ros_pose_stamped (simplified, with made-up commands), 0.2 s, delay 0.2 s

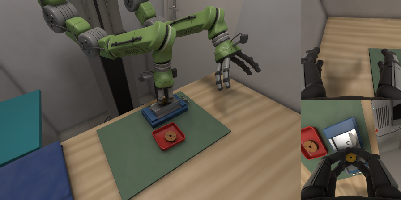R 492 47 80, 0 0 -100, -95 31 0, 0, tips 19 -6 146, 18 6 146, -18 6 146, -18 -6 145. L 625 304 147, 71 1 -70, 1 -100 0, 126, tips 18 82 142, 18 -82 142, -18 -82 142, -18 82 142. Base. Camera 887 -194 494, -68 31 -66, 49 87 -9
right_pose: {position: {x: 0.4915, y: 0.0473, z: 0.0798}, orientation: {x: 0.587, y: -0.809, z: -0.001, w: 0.002}}
right_gripper: {position: 0.0000}
right_thumb: {thumb_x: 0.0192, thumb_y: -0.0058, thumb_z: 0.1456}
right_index: {index_x: 0.0184, index_y: 0.0060, index_z: 0.1455}
right_middle: {middle_x: -0.0184, middle_y: 0.0064, middle_z: 0.1457}
right_ring: {ring_x: -0.0184, ring_y: -0.0058, ring_z: 0.1454}
left_pose: {position: {x: 0.6247, y: 0.3035, z: 0.1474}, orientation: {x: -0.923, y: -0.002, z: -0.385, w: 0.002}}
left_gripper: {position: 0.1261}
left_thumb: {thumb_x: 0.0184, thumb_y: 0.0821, thumb_z: 0.1421}
left_index: {index_x: 0.0184, index_y: -0.0821, index_z: 0.1417}
left_middle: {middle_x: -0.0184, middle_y: -0.0821, middle_z: 0.1421}
left_ring: {ring_x: -0.0184, ring_y: 0.0816, ring_z: 0.1419}
base: {forward: 0.0000, left: 0.0000, turn_left: 0.000}

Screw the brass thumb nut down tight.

right_pose: {position: {x: 0.4913, y: 0.0468, z: 0.0798}, orientation: {x: 0.131, y: -0.991, z: -0.001, w: 0.002}}
right_thumb: {thumb_x: 0.0184, thumb_y: 0.0012, thumb_z: 0.1424}
right_index: {index_x: 0.0184, index_y: -0.0047, index_z: 0.1405}
right_middle: {middle_x: -0.0184, middle_y: -0.0048, middle_z: 0.1405}
right_ring: {ring_x: -0.0184, ring_y: 0.0049, ring_z: 0.1405}
left_thumb: {thumb_x: 0.0184, thumb_y: 0.0823, thumb_z: 0.1416}
left_index: {index_x: 0.0184, index_y: -0.0821, index_z: 0.1416}
left_middle: {middle_x: -0.0184, middle_y: -0.0812, middle_z: 0.1425}
left_ring: {ring_x: -0.0184, ring_y: 0.0813, ring_z: 0.1424}
base: {forward: 0.0001, left: 0.0002, turn_left: 0.000}
